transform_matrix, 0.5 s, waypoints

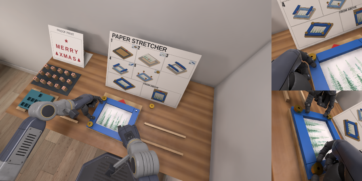R 333 -54 833, 0 1 -100, 70 71 0, 15, tips 16 26 107, 19 68 107, 6 44 69, -10 42 62, -21 41 56. L 412 127 846, -1 -43 -90, -100 3 0, 46, tips 17 -5 123, 15 -89 124, 7 -43 74, -10 -40 66, -21 -39 59. Base. Camera 261 -104 1470, 45 12 -88, 33 -94 4
right matrix: -0.710 0.704 0.000 0.333 0.704 0.710 0.006 -0.054 0.005 0.004 -1.000 0.833; gripper: 0.015; thumb: 0.016 0.026 0.107; index: 0.019 0.068 0.107; middle: 0.006 0.044 0.069; ring: -0.010 0.042 0.062; little: -0.021 0.041 0.056
left matrix: -0.028 -1.000 -0.013 0.412 -0.904 0.031 -0.425 0.127 0.426 -0.001 -0.905 0.846; gripper: 0.046; thumb: 0.017 -0.005 0.123; index: 0.015 -0.089 0.124; middle: 0.007 -0.043 0.074; ring: -0.010 -0.040 0.066; little: -0.021 -0.039 0.059
base: 0.000 0.000 0.000

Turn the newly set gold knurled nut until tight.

right matrix: -0.710 0.704 0.000 0.334 0.704 0.710 0.005 -0.055 0.004 0.003 -1.000 0.833; gripper: 0.003; thumb: 0.007 0.035 0.105; index: 0.027 0.057 0.106
left matrix: -0.032 -0.999 -0.015 0.409 -0.906 0.035 -0.422 0.127 0.422 0.000 -0.907 0.838; thumb: 0.011 -0.003 0.123; index: 0.015 -0.087 0.124; little: -0.021 -0.038 0.059
